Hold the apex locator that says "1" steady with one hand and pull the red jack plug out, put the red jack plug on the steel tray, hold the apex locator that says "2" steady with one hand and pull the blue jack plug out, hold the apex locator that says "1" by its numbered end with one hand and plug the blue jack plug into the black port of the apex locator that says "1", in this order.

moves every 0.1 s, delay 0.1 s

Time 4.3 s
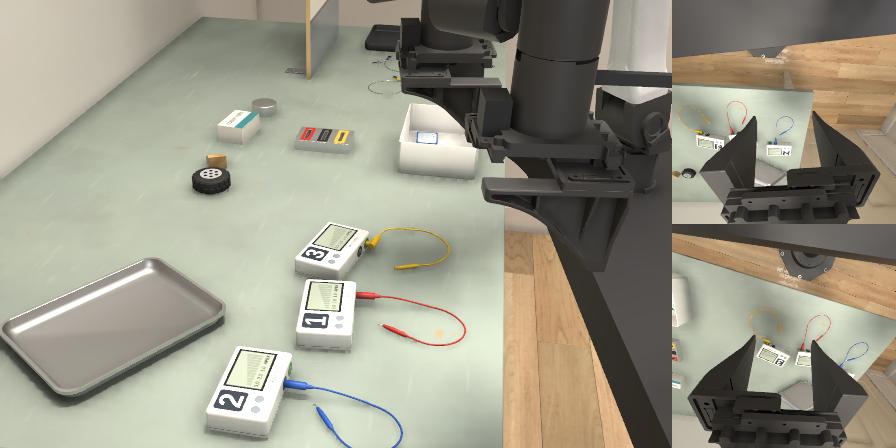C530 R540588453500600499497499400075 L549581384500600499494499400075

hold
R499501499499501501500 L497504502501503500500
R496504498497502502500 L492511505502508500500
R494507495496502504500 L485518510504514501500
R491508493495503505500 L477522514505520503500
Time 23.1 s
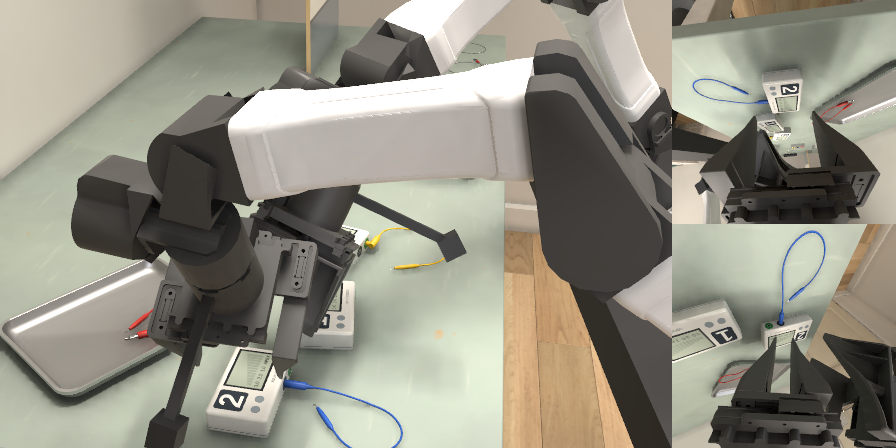C530 R493618401457582464483453414019 L477617388507581559402495519075

hold
hold
R497501497497499499500 L498510500501501499500
R493511498497499497500 L496517500501502499500
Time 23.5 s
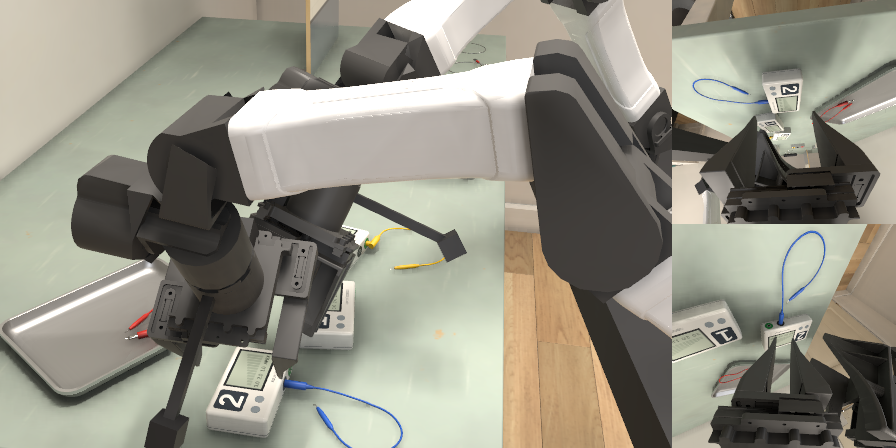C530 R493618401457582463482452414019 L477618388507581559402495519075

R495522495497497494500 L497528500500502498500
R497530494498496492500 L500536499500502497500
R500531492499496492500 L501535498500501497500
R501528490500496493500 L502531498
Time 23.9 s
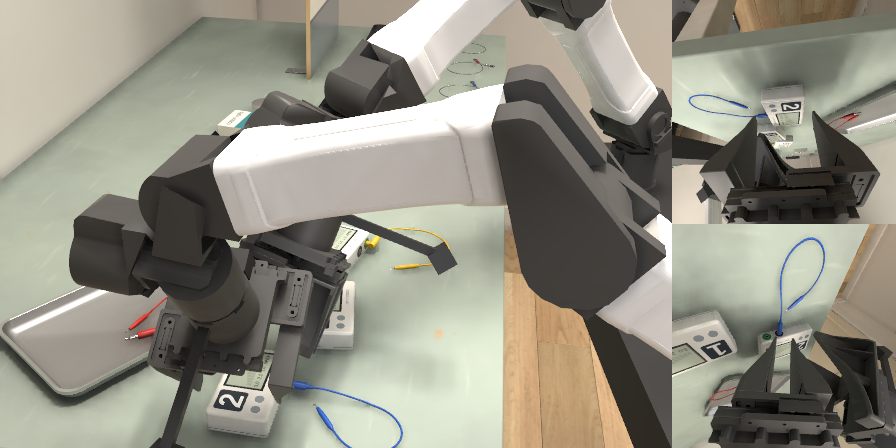C530 R492626398465584459483451415019 L477627388511581558402498521075

R501521491500497495500 L502525498
R500515493500497497500 L503521499
R501511495 L503517499
R501509495500498498500 L503515498
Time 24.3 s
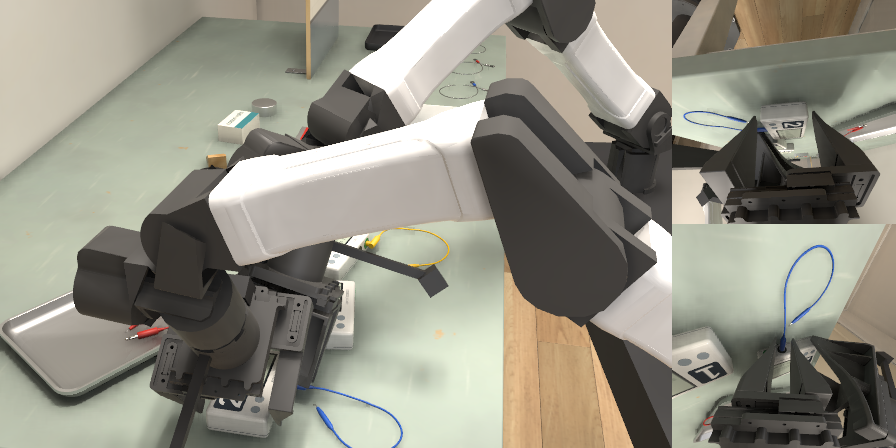C530 R492631396469585458483452414019 L477632388511581558402498521075

hold
hold
hold
hold
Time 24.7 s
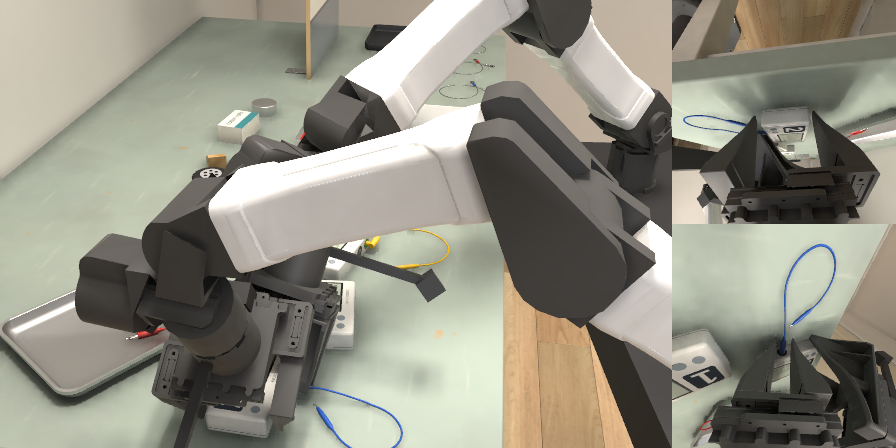C530 R492632395470586458483452414019 L477633388511581558402498521075

hold
R502503498500499499480 L501505499500500499470
R501502499500500500500 L500502500
L501502499500500499500
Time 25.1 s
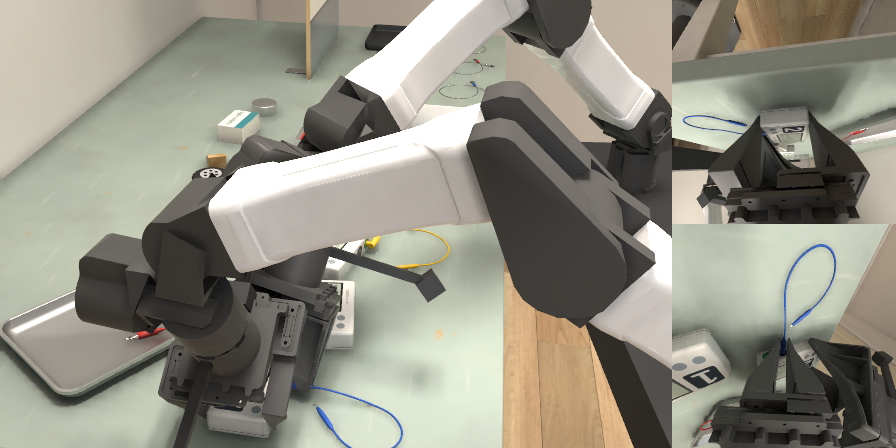C530 R492631396470586458482452414006 L477633388511581558402498521060

L500501499
R501502499
hold
hold
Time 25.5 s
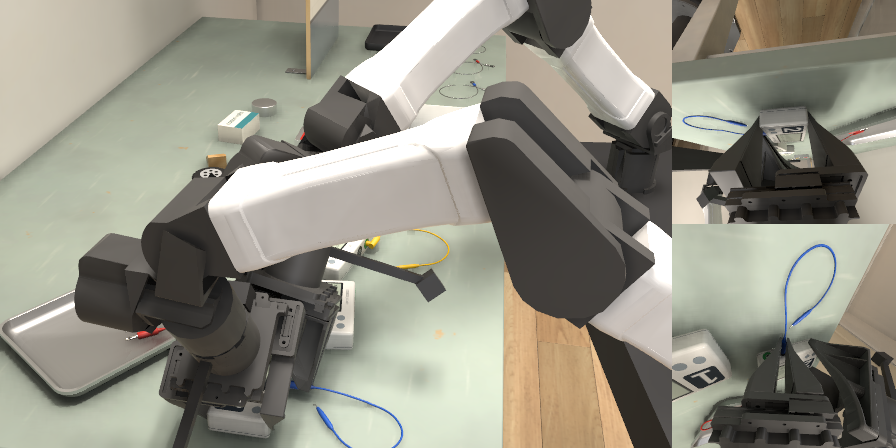C530 R492631396470586458482452414006 L477633388511581558402498521060

L508517495496500496500
R501501498500500499500 L515532490493500493500
R508499497500500498500 L519546483489500491500
R517498495499498496500 L523559478486500489500
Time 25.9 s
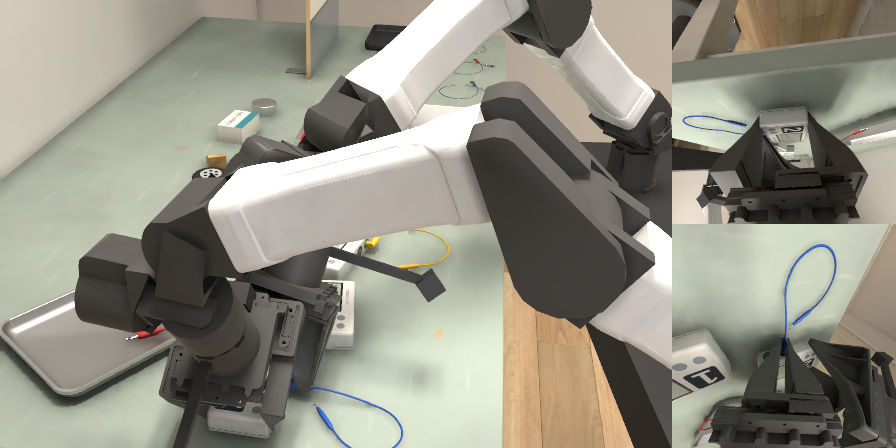C530 R492631395470586458482452414006 L477634388511581557402498522060

R531500492499496491500 L524571473483500489500
R547503489500493486500 L525582469480500489500
R561504486500491482500 L524590465478500490500
R575504484499488477500 L521596463477500491500
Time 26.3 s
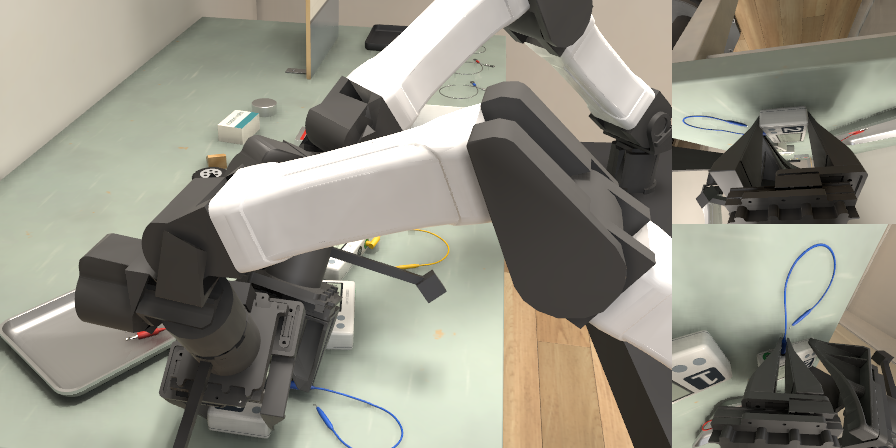C530 R493631395470585457482451415006 L477634388511582557402498522060

R586504481499486474500 L515596463477500493500
R594503479498485471500 L509594465478500496500
R589501479498485474500 L506593466478499497500
R556497487499491484500 L504592466479499498500
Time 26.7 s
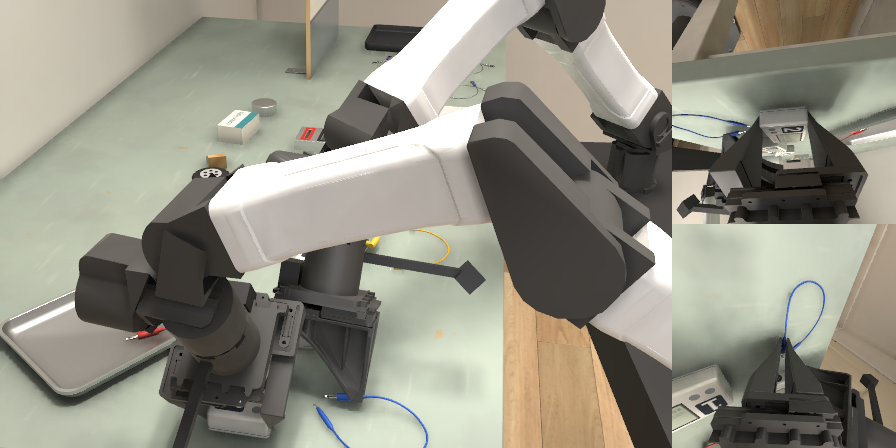C530 R514633389494588453483453413006 L477635388511582557402498521060

R521490496498498493500 L503592466479499499500
R508488498498501498500
hold
R500489499498501500500
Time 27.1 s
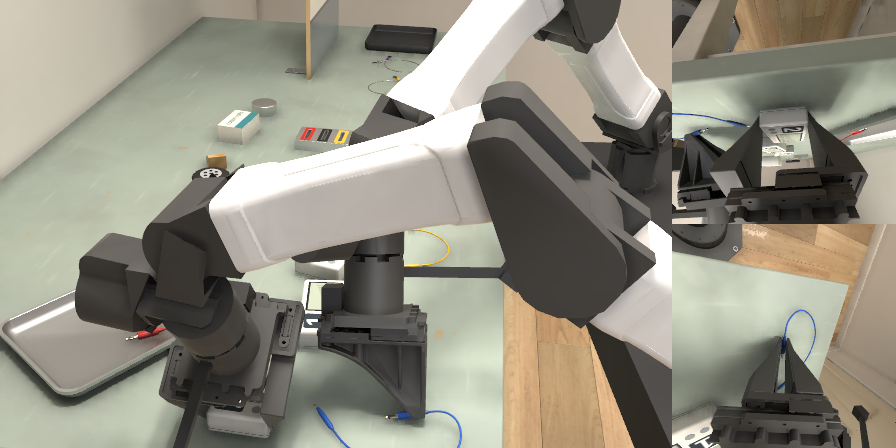C530 R520632387499588453483453413006 L477635388510582557402498521060

R499491499 L503592466
hold
R500491499 L504591467
R498490504498500502500 L508583470481500497500
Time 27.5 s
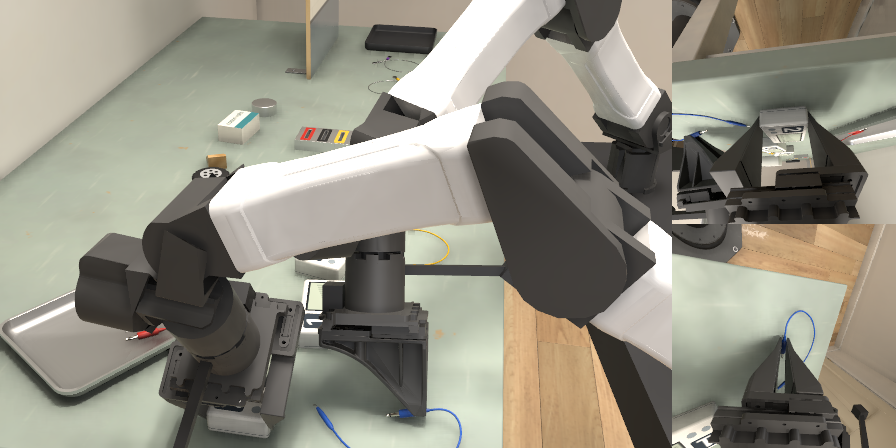C530 R520632387499588452483453413006 L477634388511582557402498521060

R496489509499500503500 L511574472483500495500
R496487513 L513564475485500494500
R496486514500501504500 L513554479487500493500
R498484517500501504500 L511543484490500494500
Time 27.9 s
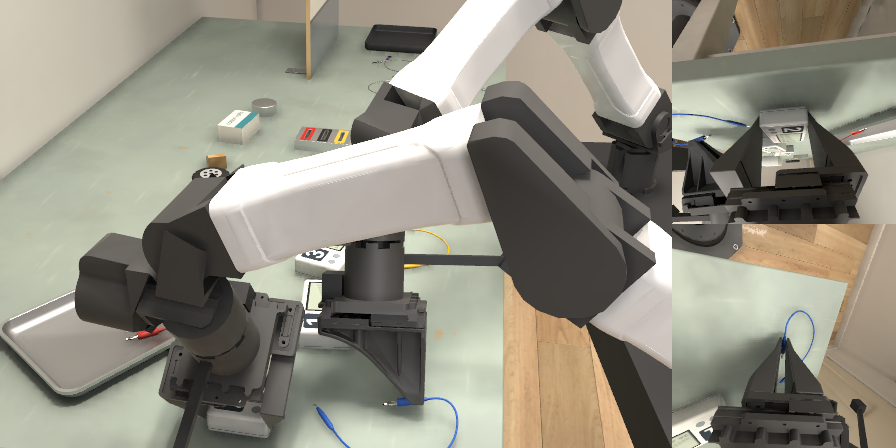C530 R519629391497588452483453414006 L477634388511581557402498521060

R498482520500501505500 L509531489493500495500
R497483523500500506500 L504518493496500497500
R497485525500500506500 L500508496499500499515
R497489527500500506500 L499506498499500500500
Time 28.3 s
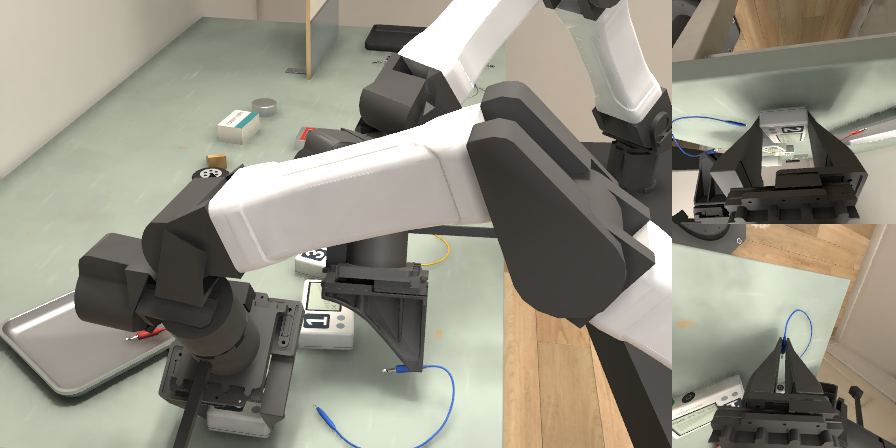C530 R519625399493588453485453413006 L477633388510581558402498521066

R498493528500501506500 L499504499
R498495529501501507500 L497489498499500501500
R498496528501500507500 L495471498500500503500
R498496528500500507500 L500456505499500503500
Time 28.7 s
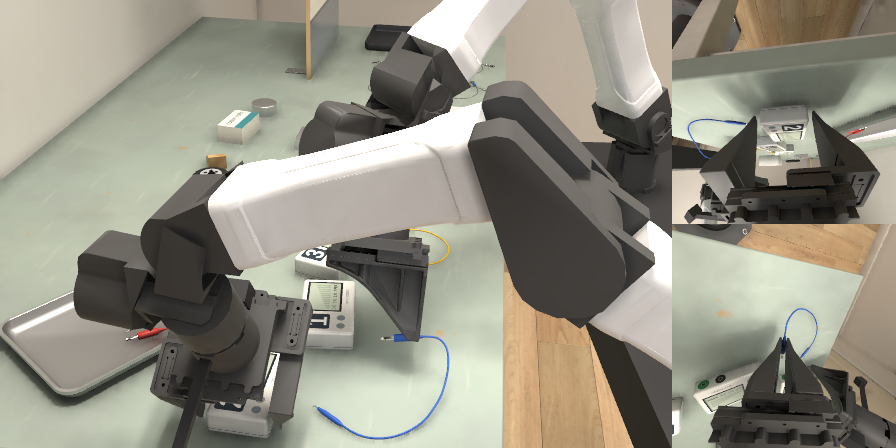C530 R519624409487588454487453413006 L477630388511581558402498521075

R498496528500500506500 L507449512
R497497529500501506500 L516456525499497503500
R497497528500500507500 L524468540500495503500
R498498526500500506500 L532482549501494502500
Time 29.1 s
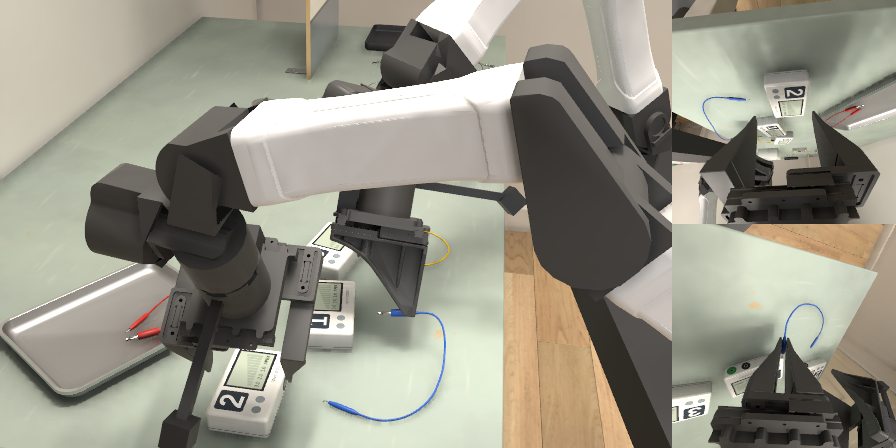C530 R519624419482587454490452413006 L482618396508582557402497518075

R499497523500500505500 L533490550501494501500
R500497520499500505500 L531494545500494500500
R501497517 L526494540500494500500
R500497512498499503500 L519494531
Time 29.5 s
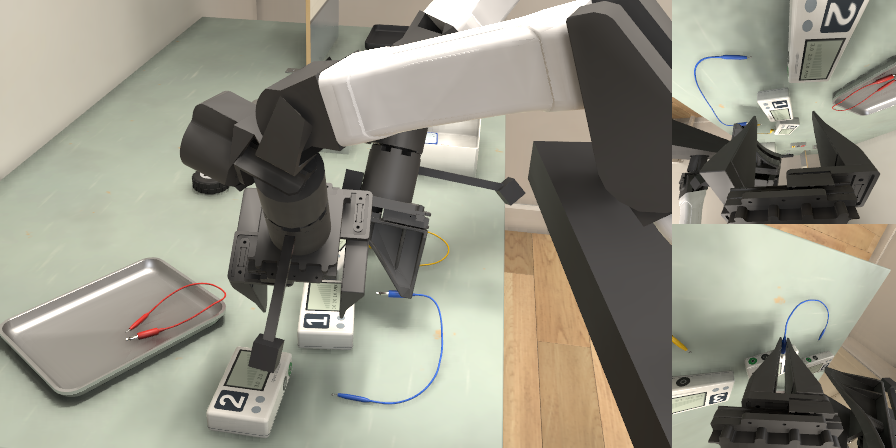C530 R519624426478586455492452413006 L494617414504581558401498510075

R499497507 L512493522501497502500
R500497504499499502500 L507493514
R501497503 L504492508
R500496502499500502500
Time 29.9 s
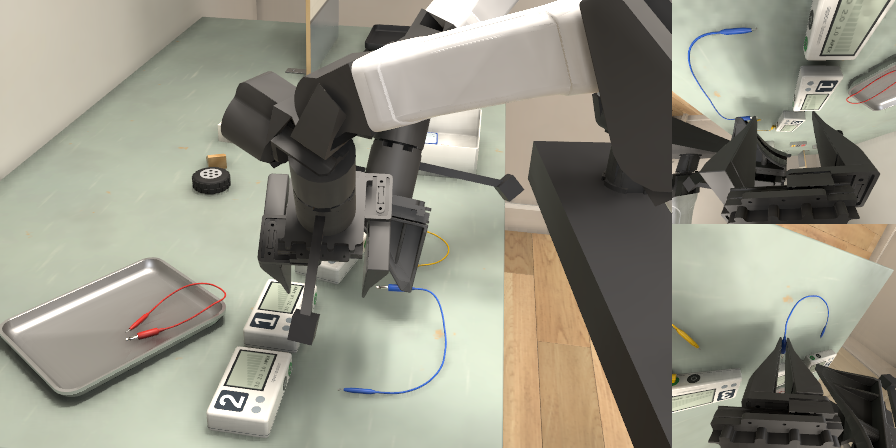C530 R519625428477586454493452413006 L497617420503581558400498508075

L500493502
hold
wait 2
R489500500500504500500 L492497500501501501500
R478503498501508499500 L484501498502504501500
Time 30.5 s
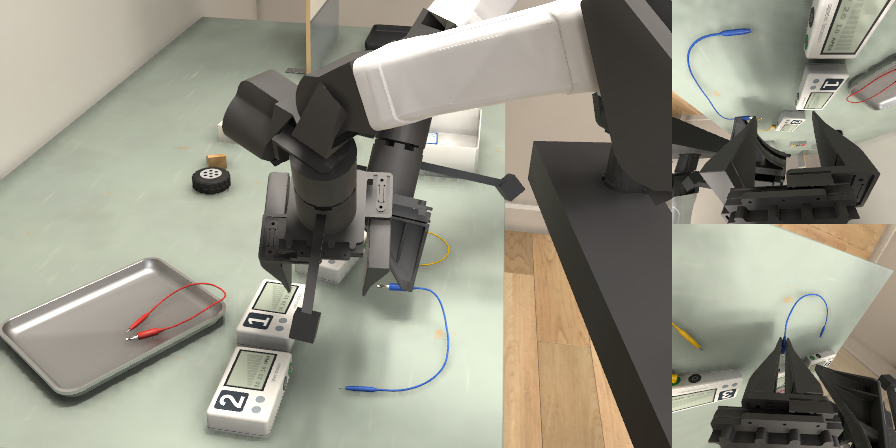C530 R519625428477586454492451413006 L497617420503581558400498508075

R466503494501512499500 L477502500504507503500
R461502493501513500500 L472504499504508504500
R468502495501511499500 L471506497504508504500
R477503497501508499500 L473506497503508504500
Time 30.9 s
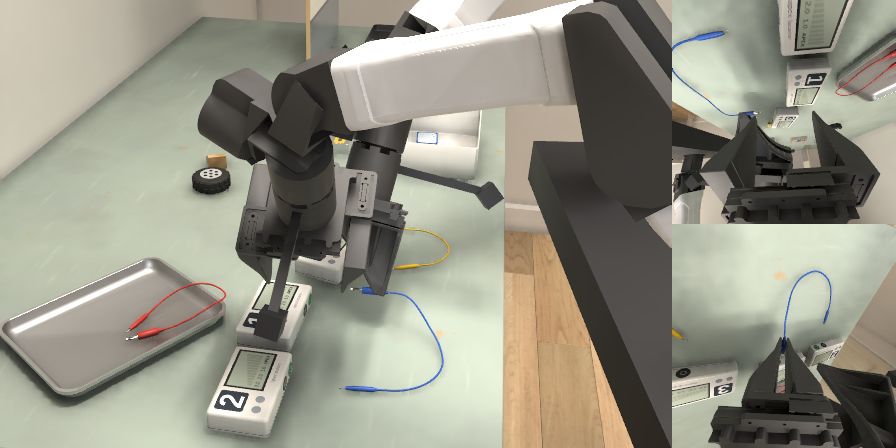C530 R508625426471586458481452414006 L489615420504578562402492516075

R486504499501505499500 L480506498502506502500
R491503501501504499500 L487504499502505501500
L492503500
L495503500501502500500
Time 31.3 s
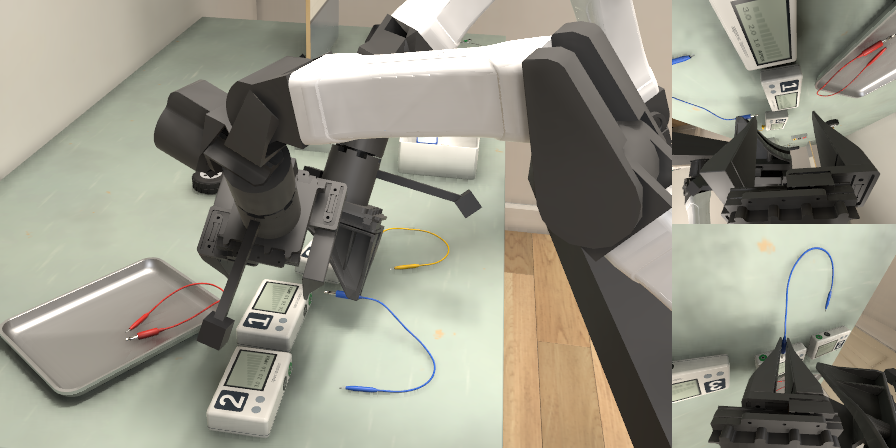C530 R504625425470586460476452415006 L482616420505577564404487523075

hold
hold
hold
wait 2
R501507502500500499500 L498511499501501498500
